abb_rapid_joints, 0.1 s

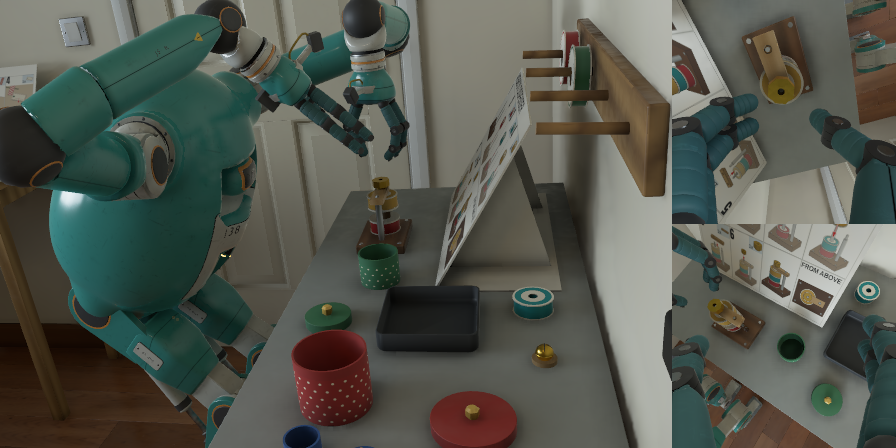R joints 32 112 39 130 115 -65 116, 432 -196 1032, 51 43 -74, 61 -79 -4, 126, tips 0 -75 146, 12 74 147, -12 74 147. L joints 131 46 -65 104 -73 101 -108, 434 7 935, 0 -1 -100, -95 31 -1, 43, tips 0 31 146, 12 -30 147, -12 -30 147. Torso joints 313. Base. Camera 735 -1157 1287, -30 88 -38, 95 27 -12
T_ROB_R: MoveAbsJ [32.0,111.6,39.0,129.8,114.6,-64.6,115.6], vmax, fine, tool0;
T_ROB_R: g_MoveTo 126.1;
T_ROB_R: Set_thumb [0.0,-74.9,145.6];
T_ROB_R: Set_index [11.5,73.6,146.7];
T_ROB_R: Set_middle [-11.5,73.6,146.7];
T_ROB_L: MoveAbsJ [130.6,46.1,-64.7,104.3,-73.0,101.0,-107.7], vmax, fine, tool0;
T_ROB_L: g_MoveTo 43.4;
T_ROB_L: Set_thumb [0.0,30.8,145.7];
T_ROB_L: Set_index [11.5,-29.7,146.6];
T_ROB_L: Set_middle [-11.5,-29.7,146.6];
Set_torso [313.4];
Set_base [0.0,0.0,0.0];

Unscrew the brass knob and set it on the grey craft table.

T_ROB_L: MoveAbsJ [128.7,45.3,-65.7,105.1,-75.3,99.4,-107.4], vmax, fine, tool0;
T_ROB_L: g_MoveTo 43.7;
T_ROB_L: Set_thumb [0.0,31.4,146.1];
T_ROB_L: Set_index [11.5,-29.5,146.9];
T_ROB_L: Set_middle [-11.5,-29.5,146.9];
